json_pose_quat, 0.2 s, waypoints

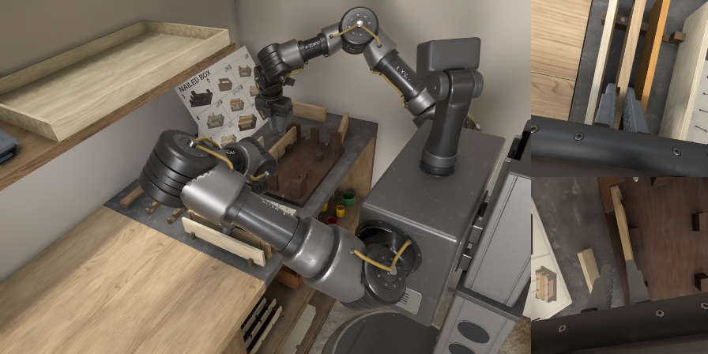R 605 -198 934, 9 -18 -98, -99 -9 -7, 19. L 489 196 854, 42 4 -91, 9 -100 0, 12. Base. Camera -72 669 1589, 51 -59 -62, -80 -60 -9
{"right": {"position": [0.605, -0.198, 0.934], "rotation": [0.037, 0.734, -0.672, 0.094], "gripper": 0.019}, "left": {"position": [0.489, 0.196, 0.854], "rotation": [0.009, -0.976, -0.043, -0.215], "gripper": 0.012}, "base": [0.000, 0.000, 0.000]}

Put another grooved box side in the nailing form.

{"right": {"position": [0.606, -0.202, 0.936], "rotation": [0.031, 0.733, -0.674, 0.087]}, "left": {"position": [0.489, 0.196, 0.857], "rotation": [0.010, -0.976, -0.042, -0.211], "gripper": 0.000}}
